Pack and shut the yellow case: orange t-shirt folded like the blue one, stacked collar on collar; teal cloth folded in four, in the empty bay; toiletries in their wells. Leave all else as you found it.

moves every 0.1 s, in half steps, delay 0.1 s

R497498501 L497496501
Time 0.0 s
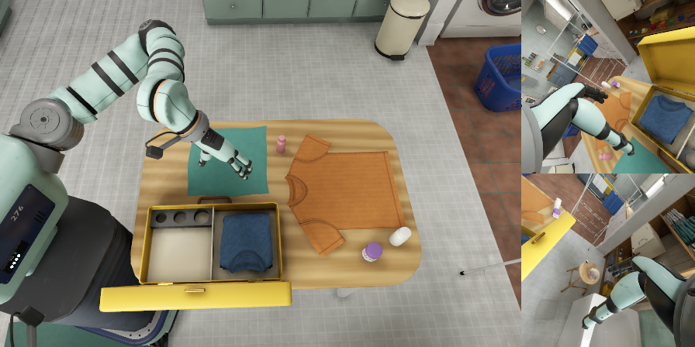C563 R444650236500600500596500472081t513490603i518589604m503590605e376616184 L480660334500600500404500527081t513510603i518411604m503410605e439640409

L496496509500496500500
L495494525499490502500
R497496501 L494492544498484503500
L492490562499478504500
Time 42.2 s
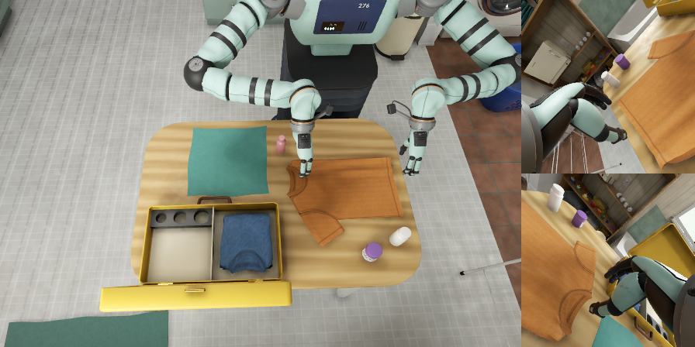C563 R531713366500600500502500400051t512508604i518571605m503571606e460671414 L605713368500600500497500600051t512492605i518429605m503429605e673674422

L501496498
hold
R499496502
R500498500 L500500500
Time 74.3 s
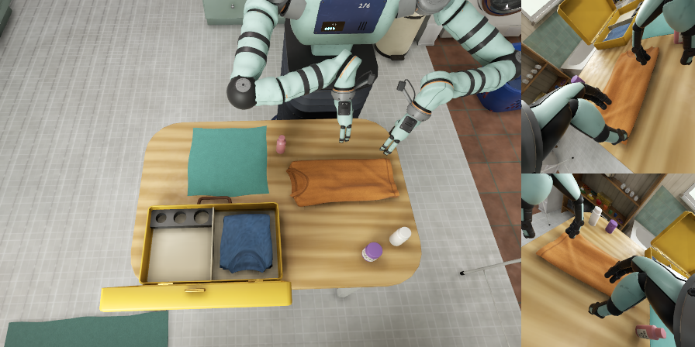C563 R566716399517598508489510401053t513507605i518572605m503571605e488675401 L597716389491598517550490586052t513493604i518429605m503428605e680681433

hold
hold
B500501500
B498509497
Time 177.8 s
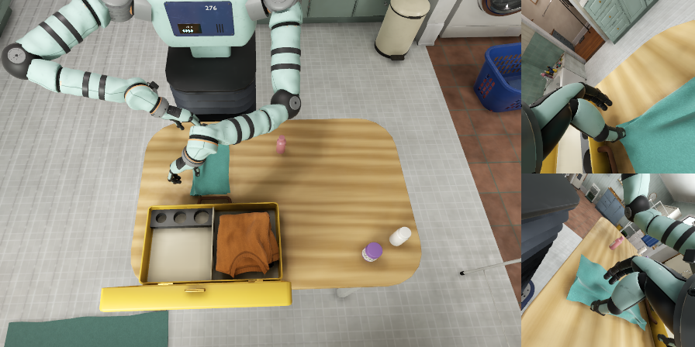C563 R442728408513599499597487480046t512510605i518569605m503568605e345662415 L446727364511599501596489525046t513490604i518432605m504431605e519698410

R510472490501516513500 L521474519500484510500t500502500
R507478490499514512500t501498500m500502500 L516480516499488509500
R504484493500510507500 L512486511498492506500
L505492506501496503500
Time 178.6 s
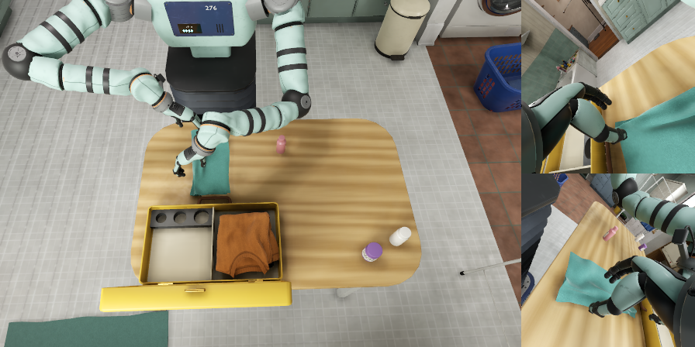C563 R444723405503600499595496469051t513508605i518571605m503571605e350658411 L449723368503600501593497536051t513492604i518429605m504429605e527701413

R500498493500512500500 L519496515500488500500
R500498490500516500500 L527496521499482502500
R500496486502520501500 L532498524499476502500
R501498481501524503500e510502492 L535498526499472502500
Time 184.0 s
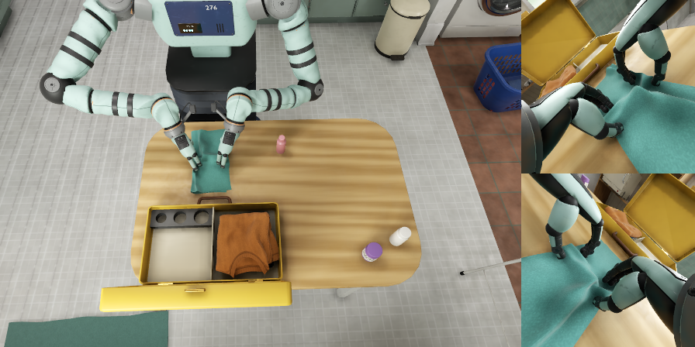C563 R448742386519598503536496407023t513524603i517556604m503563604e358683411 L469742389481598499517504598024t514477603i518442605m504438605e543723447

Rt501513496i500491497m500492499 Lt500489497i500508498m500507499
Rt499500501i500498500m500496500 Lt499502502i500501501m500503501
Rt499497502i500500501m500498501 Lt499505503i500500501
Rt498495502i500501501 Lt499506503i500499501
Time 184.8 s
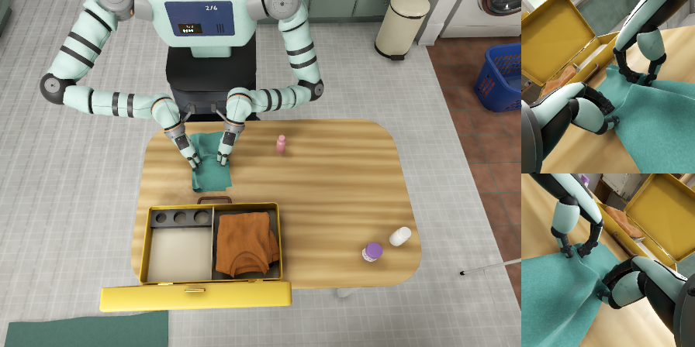C563 R448742386519598503536496407012t514529603i518551604m503556604e358683411 L469742388481598499517504598011t514470603i517447605m504446604e543723448

Rt499497501i500502501
Li500499501
Lt499502501
Rt500498501i500501500 Lt499503501m500500501
Rt500496501i500503500m500501501 Lt499505501i501498500m500498501
Rt500494501i500504500m500502501 Lt500507501i501497500m499497501
Rt500493501i500504500 Lt500507501i500497500m499496501
Rt499493500m500502501 Lt500507501
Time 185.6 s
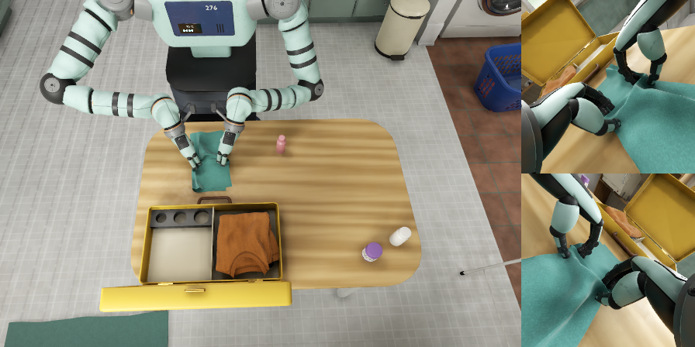C563 R448742386519598503536496407018t513526604i518556605m504556604e358683411 L469742389481598499517504598017t513474604i518444605m504445604e543723448

Rt499493500m500502501 Lt499507501i500499500m500496501
Rm500503501 Lm500496501
Rt499496501 Lt499503500i500501500m500497501
Rt499502501i500496500m500497501 Lt499497500i500505500m500503501
Rt500503501
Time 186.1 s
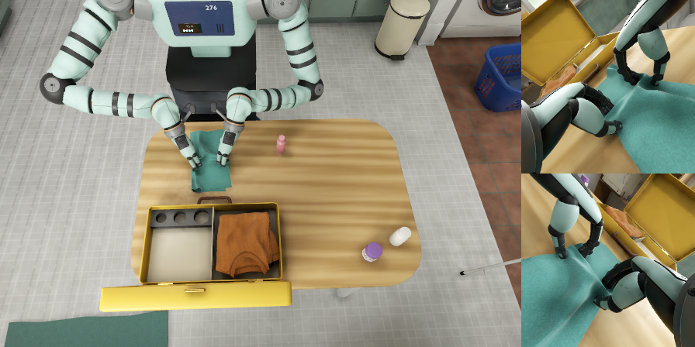C563 R448742386519598503536496407024t513521604i518558605m504557604e358683411 L469742389481598499517504598022t513478604i518443605m503443605e543723448

Rt500504500i500496500 Lt499496500m500504500
Rt500502500i500499500m499500500 Lt500492498i500506498m500503499
Rt501517495i500490497m500495498 Lt502478492i499515495m500507497
Rt503530487i499482492m500490496 Lt504469485i499521491m500511496
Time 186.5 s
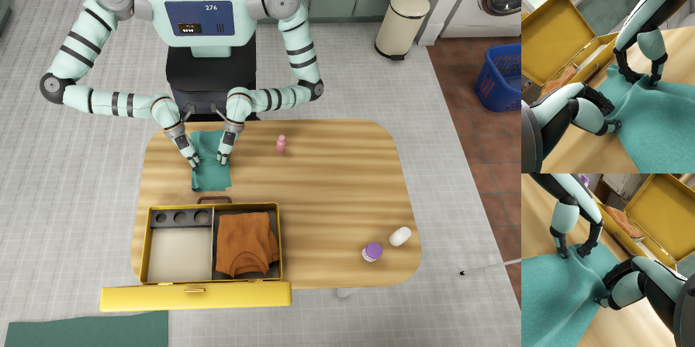C563 R448742386519598503536496407018t513523605i518554605m504554605e358683411 L469742389481598499517504598014t513474604i518448605m504446605e543723448

Rt504535481i499478489m501488495 Lt503477489i499515493m500509497
Rt503525486i499484493m500490497 Lt502483492i500512495m500505499
R499500502 Lt503480491i501515494m500505499
Rt503526484i499482491m500490496 Lt505473484i501520490m501508497
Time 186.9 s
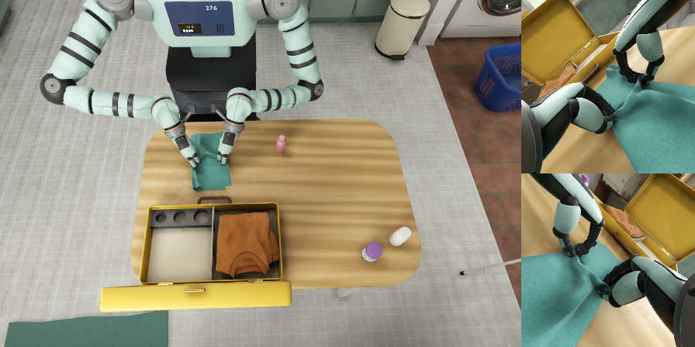C563 R448743387519598504536496407001t514535602i518547603m504549603e358683411 L469742389481598499517504598000t512465602i515453604m503452603e543723448

Rt502528483i497481490m500489496 Lt504471483i499522489m501509496
Rt502529483i497480490 Lt504470482m501510496
hold
Ri499479489 Lt504470481i498524488m500510495
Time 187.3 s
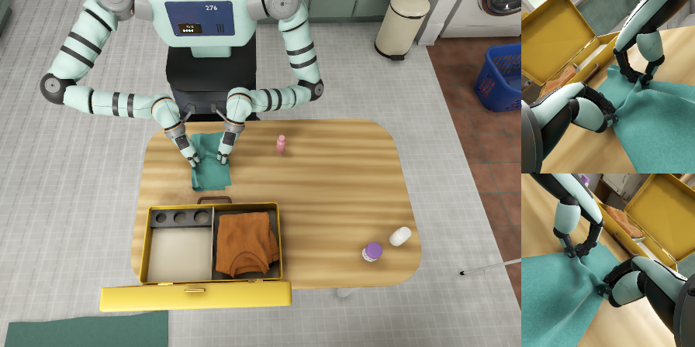C563 R448742387519598503536496407000t514535602i517547604m503548603e358683411 L469742389481598499517504598000t514465602i518453604m505453604e543723448

Rt504530482i499478489m502489495 Lm499510495
Lt504469481i498524487
Li498524487m500511495
Rm499488495 Lt504468480
Rt503531481i498478488 Li498525487
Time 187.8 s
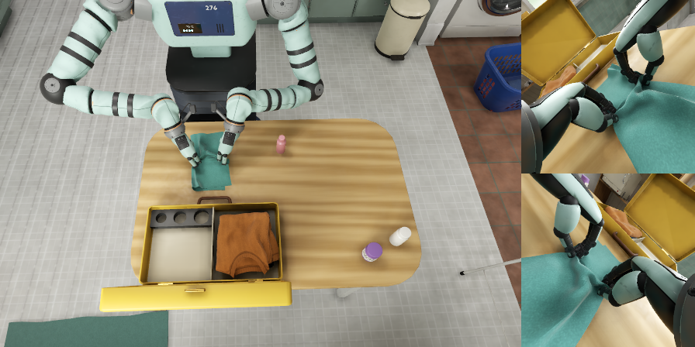C563 R448742386519598503536496407000t515534602i518547604m505548604e358683411 L469742388481598499517504598000t514465603i518453605m503454604e543723448

hold
Rt504532481
R497498501i498477488 L501500503t504467479i498525486
R497494501 L501494503
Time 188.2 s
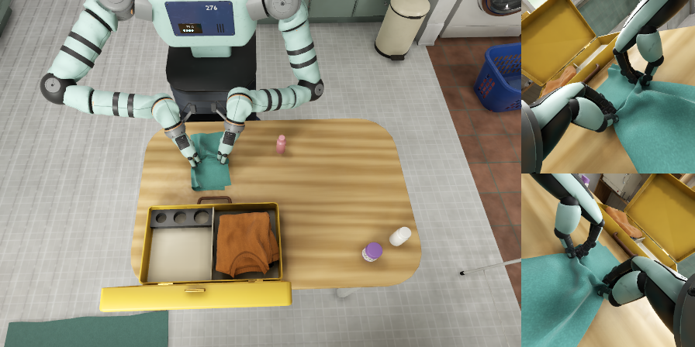C563 R448742387519598504537496407000t514534603i518547604m502547604e358683411 L469742388481598499517504598000t514466603i518454605m506455604e543723448

R497488501t504532480 L502488501
R499480502t504533480m502488494 L502480501m498510494
R501476503i498476487 L501476503
R501474503m503488494 L501474503
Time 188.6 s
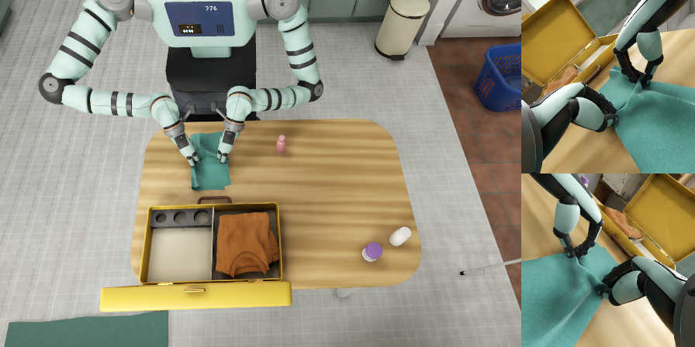C563 R448740386519598504536497407000t515534603i518546605m501546604e358682411 L469740388481598499517504598000t514466603i518454605m505455604e543723447

R499472502t504534479 L502472501t505466479
R499472502498502499500m503488494 L499472502498502499500m503509496
R499472502i498475486e499482494 L499472502
R500472500497500501500e500480493 L500472500i498526486
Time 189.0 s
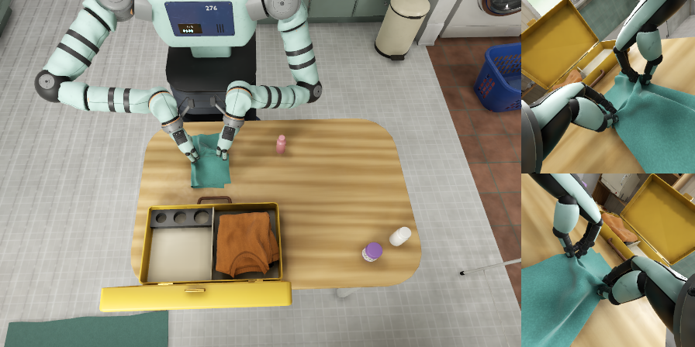C563 R448735386519598503536496407000t516535603i518547605m507546604e357679410 L469734388481598499518504598000t514466603i518454605m502457603e541722445

R500474500497500501500e501484496 L499472497497500501500m501510494
R500474500497502501500 L499474497
R498474499 L499476497498502499500t504465478i498526485
R498476499 L499476497
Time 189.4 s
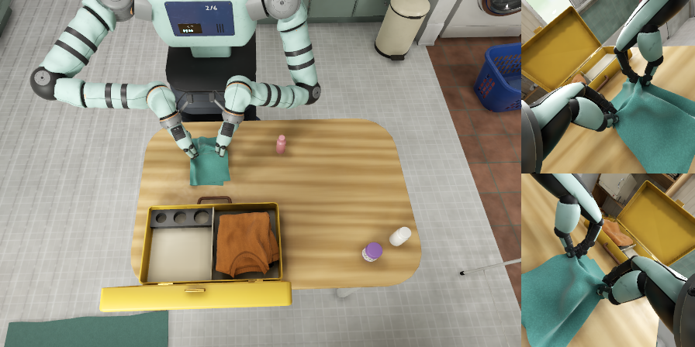C563 R447728386519598501535494406000t516535603i518547605m508546605e357674409 L469728388481598498518506598000t514466604i518454605m504457604e540721442

R498482499498500499500 L498480499
R500486500 L498486499
R502490501 L500490500497500501500
hold
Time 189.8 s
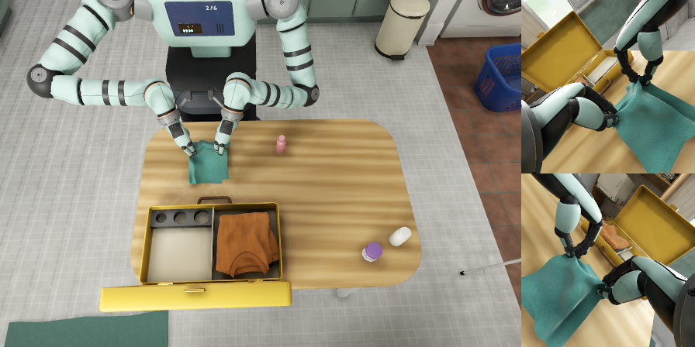C563 R447725385519598500535493406000t516535603i518547605m508546605e356673408 L469725387482598498519506598000t514466604i518454606m504456604e538721440

L501498503500500500500
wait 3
R499498502
L499498502
hold
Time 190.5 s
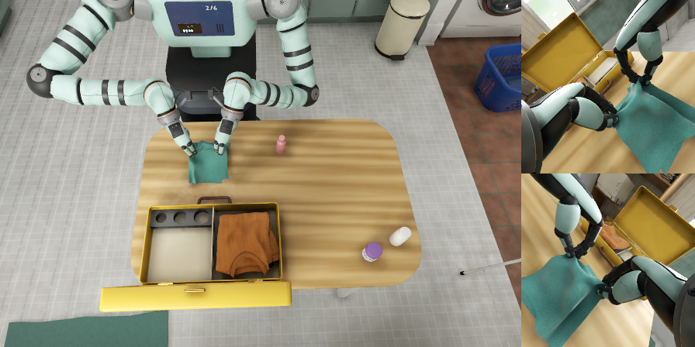C563 R447725385519598500535493406000t516535603i518547605m508546605e356673408 L468725387481598497519507598000t514466604i518454606m504456604e538721441

hold
R499492502 L501490503
R499484502497502501500 L500484500
R500476500 L498476499497502501500
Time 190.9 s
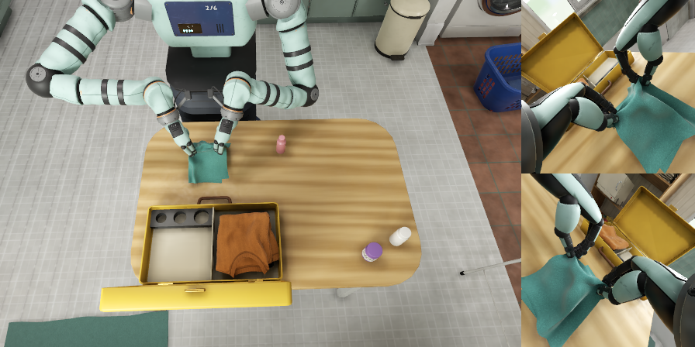C563 R447724385519598500535493406000t516535603i518547605m508546605e356672408 L468724387481598497519507598000t514466604i518454606m504456604e538721440

R498472499497502501500 L498472499496502499500
R497470498497502501500 L498468496e496490478
R498468496496502499500 L497468493496502499500
R498468492496502499500 L497470491496502499500
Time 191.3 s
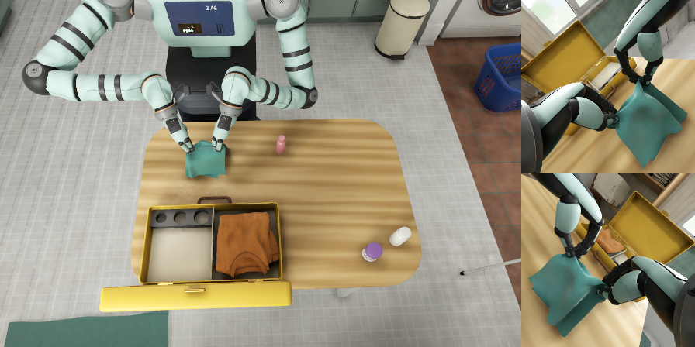C563 R446718384519598497533491406000t516535603i518547605m508546605e356669408 L468718385481598495520509598000t514466604i518454606m504456604e537720437

R497470491496502499500 L498470489496502499500
R496472488494502501500 L497470486494502501500
R496472485493502500500 L495472482493502500500
R495474482494502498500 L495474479493502500500
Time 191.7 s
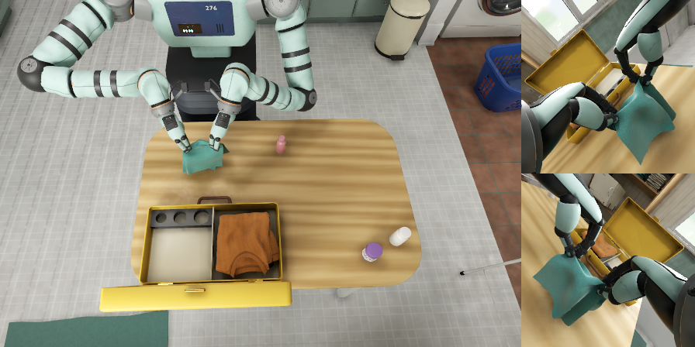C563 R446712381519598493532487406000t516535603i518547605m508546605e355665407 L467712382481598491522513597000t514466604i518454606m504456604e535717432

R493476478496502499500e496480499 L493476478494502501500
R493478478494502501500e496480499 L492480476496502499500
R493482478494502501500 L494482477496502499500
R495486482496502499500 L495484482494502501500
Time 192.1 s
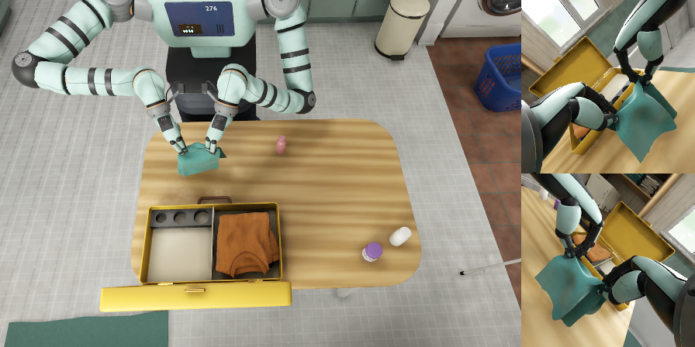C563 R444708376519597489530483406000t516535603i518547605m508546605e354662408 L465708376482598488524516596000t514466604i518454606m504456604e534714428

R498490489 L498490489
R499492494497500501500 L499492494
hold
hold
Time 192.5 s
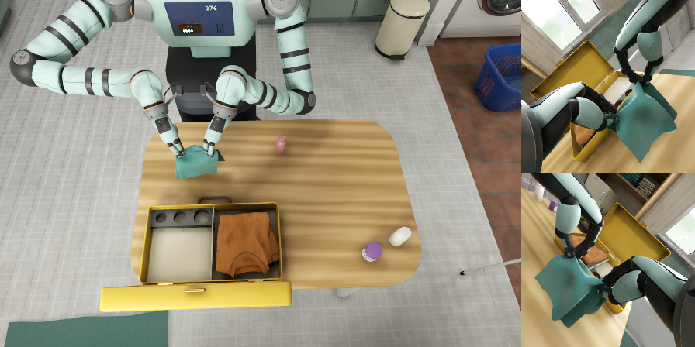C563 R443706373519597487530481406000t516535603i518547605m508546605e354661408 L465706373481597486524518595000t514466604i518454606m504456604e533713425

hold
hold
hold
hold
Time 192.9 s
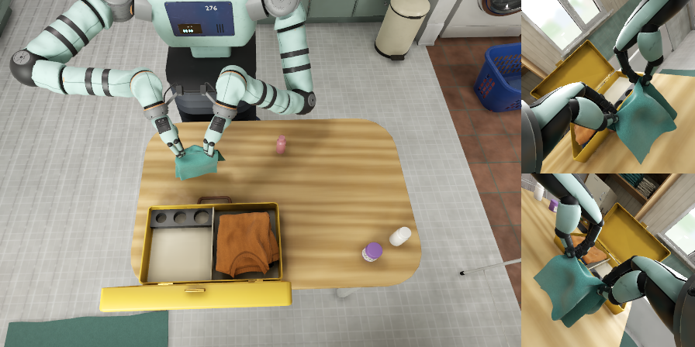C563 R443706373519597487530481406000t516535603i518547605m508546605e354661408 L465706373481597486524518595000t514466604i518454606m504456604e533713425

hold
hold
hold
hold
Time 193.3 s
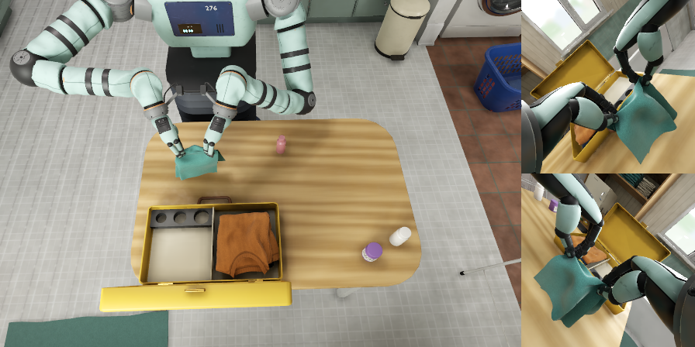C563 R443706373519597487530481406000t516535603i518547605m508546605e354661408 L465706373481597486524518595000t514466604i518454606m504456604e533713425

hold
R497492493498500499500 L497492493498500499500
R494488481496500499500 L495488482496500499500
R491482470493500500500 L491484470493500500500
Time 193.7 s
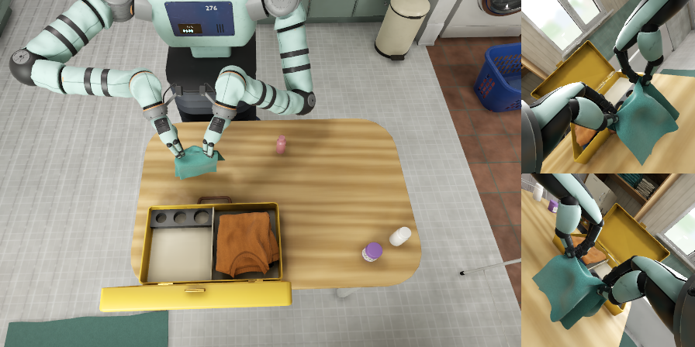C563 R443706372520597486529480407000t516535603i518547605m508546605e353660408 L464705372482597485524519595000t514466604i518454606m504456604e533712425

R488478461490500500500 L488478461490500500500
R487478452488500499500 L487476452488500499500
R487478448488500499500 L485476447486500500500
R484480445487500501500 L485480447486500500500
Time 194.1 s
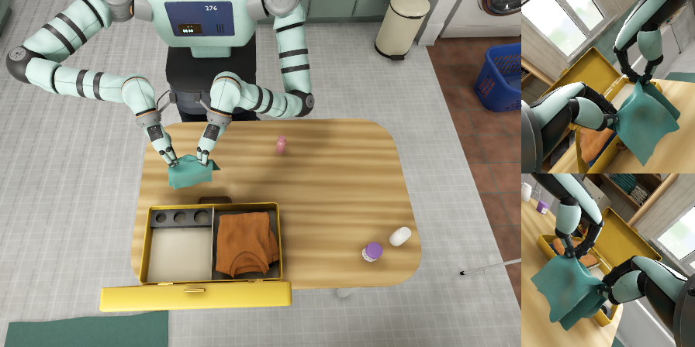C563 R440701360520596478530473408000t516535603i518547605m508546605e352659409 L461701360482596477525527593000t514466604i518454606m504456604e530707419

R484482445486500500500 L487484445486500500500
R485488444484500499500e500502500 L487488445484500502500
R485492444484500499500 L487490445484500502500
R487494445484502499500 L486494442483500500500
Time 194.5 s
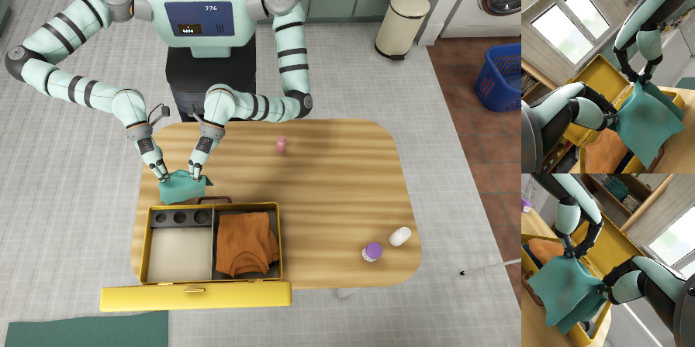C563 R436699348520593469530464412000t516535603i518547605m508546605e351659409 L458699348482593469525535590000t514466604i518454606m504456604e529703415

R486496442483502500500 L486496442481500499500
R486496442483500500500 L488496443481500499500
R489496442481500499500 L488496443483500500500
R489496442481500499500 L489496442482500502500e490476483
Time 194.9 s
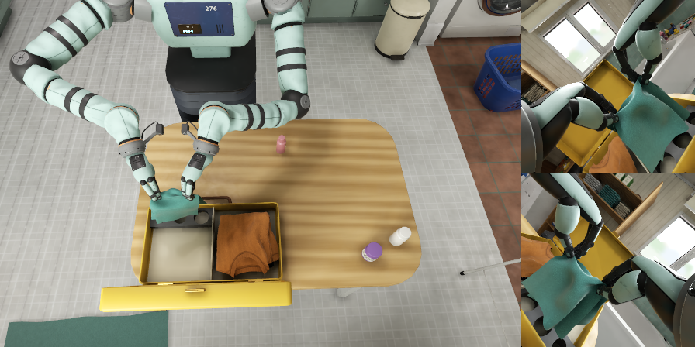C563 R433698334520588458529454417000t516535603i518547605m508546605e353662409 L455698334483589457525546585000t514465604i518454606m504456604e526699412

R491496443481500499500 L492496441482500502500
R492496444481500499500 L493496442481500499500
R492500444484500499500e523520487 L492498444483500500500
R496500442484500499500e530518484 L495502443484500502500
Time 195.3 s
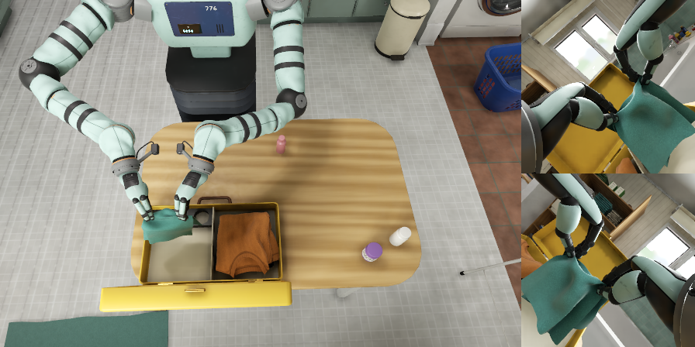C563 R431698320520582447529443423000t516535603i518547605m508546605e356666407 L452698320483583446525556579000t514465604i518454606m504456604e523694408

R501502442486500500500 L501504442486500500500
R504504447488502499500 L504504447486500500500
R507506454488502499500 L505506453487500501500
R508504464488500499500 L505506465490500500500
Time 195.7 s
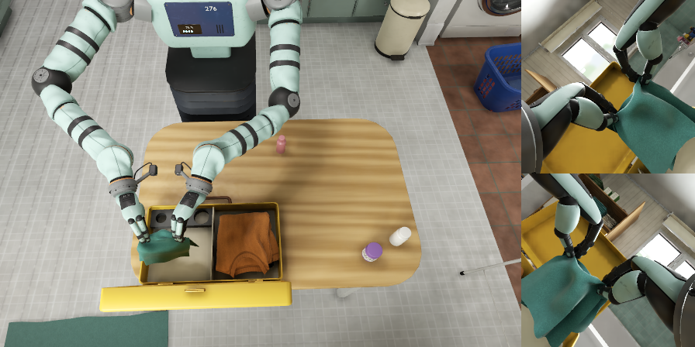C563 R430700307520577439529436429000t516535603i518547605m508546605e363670404 L452700307483577438525564573000t514465603i518454606m504456604e517690405

R504502476 L504502476
R502500489 L504500491497500501500
hold
hold
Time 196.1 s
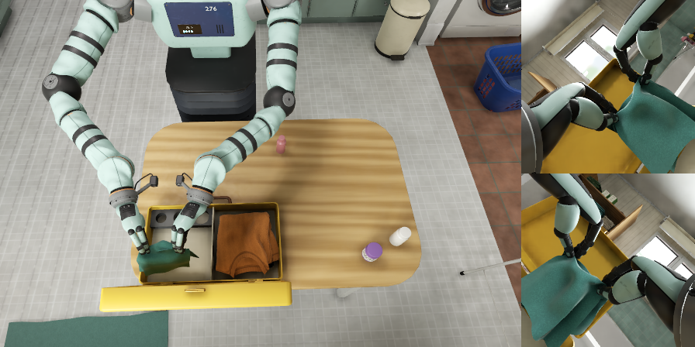C563 R431701302521574436529433431000t516535603i518547605m508546605e368674402 L453701302483574435525567570000t514465603i518454606m504456604e514688404

hold
hold
hold
hold
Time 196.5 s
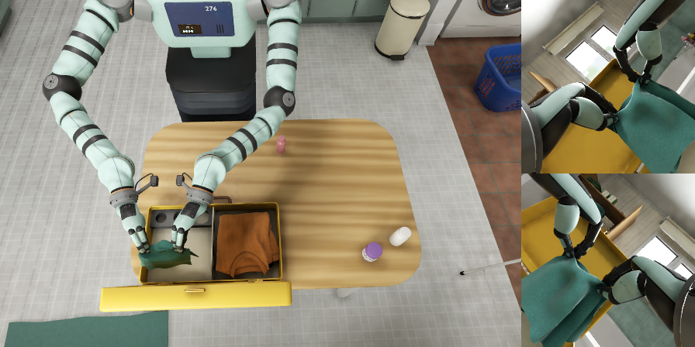C563 R431701302521574436529433431000t516535603i518547605m508546605e368674402 L453701302483574435525567570000t514465603i518454606m504456604e514688404

L502496504
hold
hold
L503496502
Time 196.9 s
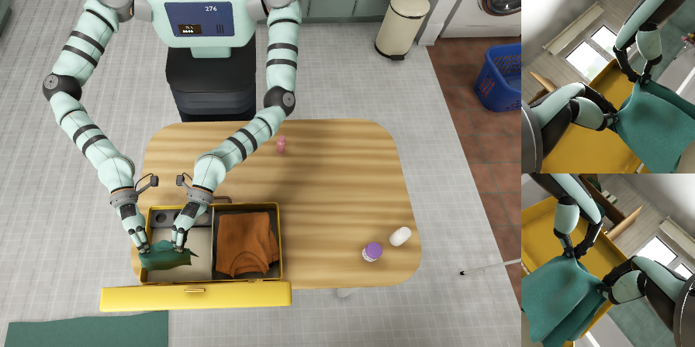C563 R431701302521574436529433431000t516535603i518547605m508546605e368674402 L453701302483574435525567570000t514465603i518454606m504456604e514688404

hold
hold
hold
hold
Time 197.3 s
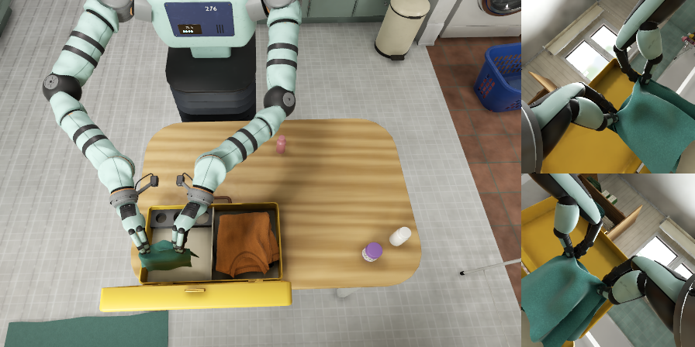C563 R431701302521574436529433431000t516535603i518547605m508546605e368674402 L453701302483574435525567570000t514465603i518454606m504456604e514688404

hold
hold
hold
hold
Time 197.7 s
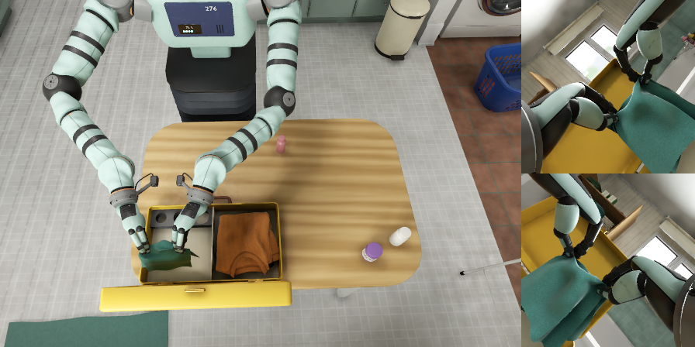C563 R431701302521574436529433431000t516535603i518547605m508546605e368674402 L453701302483574435525567570000t514465603i518454606m504456604e514688404

hold
hold
hold
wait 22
R502500504e507516500 L502500504
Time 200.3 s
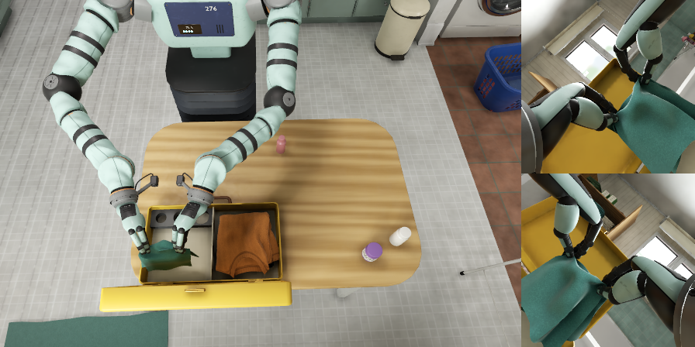C563 R431701302521574436529433431000t516535603i518547605m508546605e368674402 L453701302483574435525567570000t514465603i518454606m504456604e514688404

R503518502e509556504 L501516503e481538506
R502536501e511594505 L501536503e471574511
R500546500e513608506 L503548499500500500500e469586510
R498540499e514602505 L503540499500500500500e470580509
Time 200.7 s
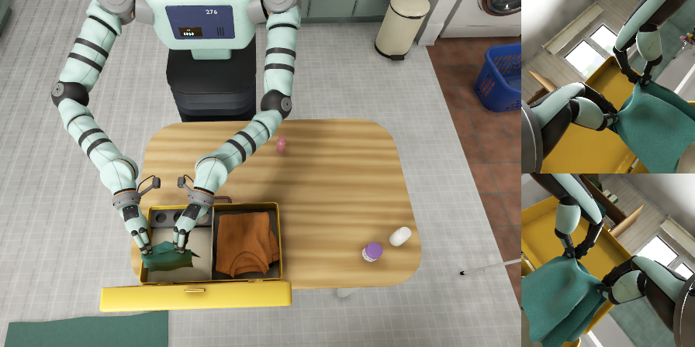C563 R431707302521575437529434431000t516535603i518547605m508546605e370691404 L453707302483575436525566571000t514465603i518454606m504456604e509701406

R499526502e513592502 L502526504e472574505
R501504506e518568502 Le472550505
R503492507e517536504 L504492505
R501488506
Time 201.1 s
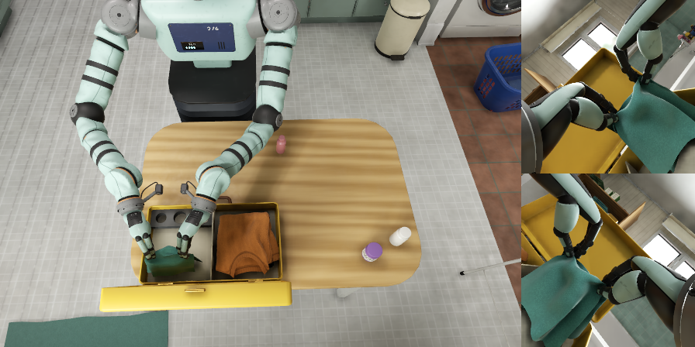C563 R431713301521575437529434431000t516535603i518547605m508546605e371705404 L453713302483575436525566571000t514465603i518454606m504456604e505713407

hold
hold
L502500501498500499500
hold
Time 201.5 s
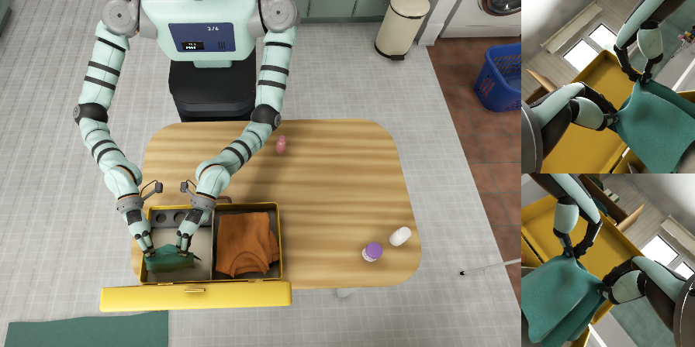C563 R431712302521574436529433431000t516535603i518547605m508546605e372706405 L453712302483574435525567570000t514465603i518454606m504456604e505712408

hold
hold
hold
L501496503
hold
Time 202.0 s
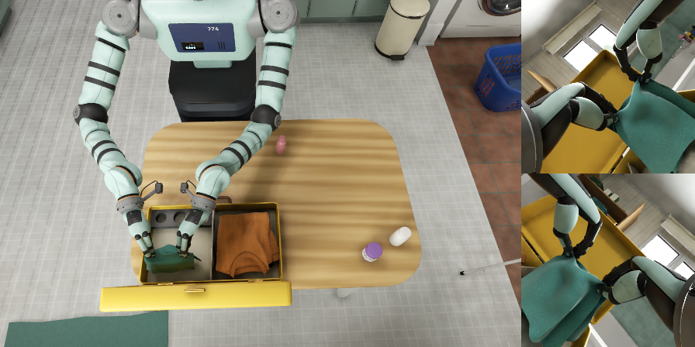C563 R431712302521574436529433432000t516535603i518547605m508546605e372706405 L453712302483574435525567570000t514465603i518454606m504456604e505713408

hold
hold
hold
hold
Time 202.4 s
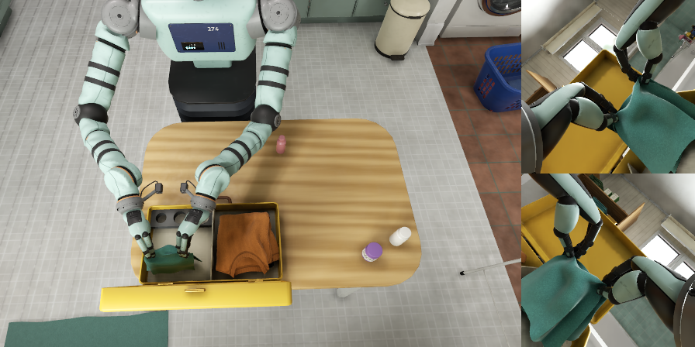C563 R431712302521574436529433431000t516535603i518547605m508546605e372706405 L453712302483574435525567570000t514465603i518454606m504456604e504713408

hold
hold
hold
hold
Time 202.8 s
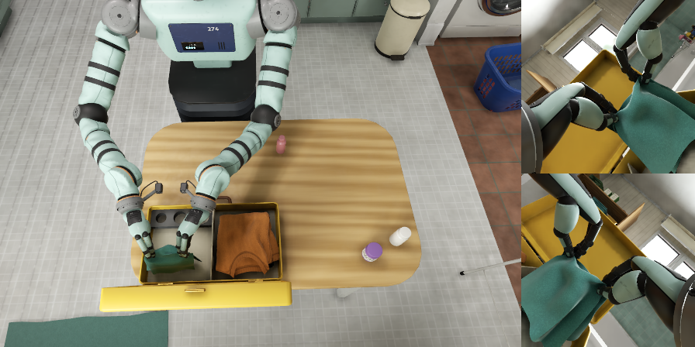C563 R431712302521574436529433431000t516535603i518547605m508546605e372706405 L453712302483574435525567570000t514465603i518454606m504456604e504713408

hold
hold
hold
R504498498 L503496499
R504498493497500501500 L504496493499500502500
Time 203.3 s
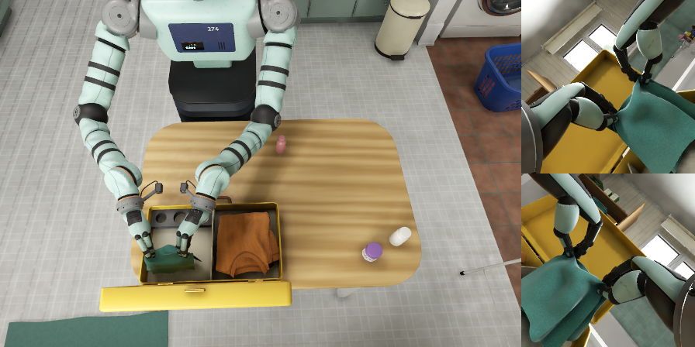C563 R431712302521574436529433431000t516535603i518547605m508546605e372706405 L453712302483574435525567570000t514465603i518454606m504456604e504713408

R507496490 L506498487
R507496486 L506498485497500501500
R508498481 L505498482
R507500478497500501500 L506498480497500501500
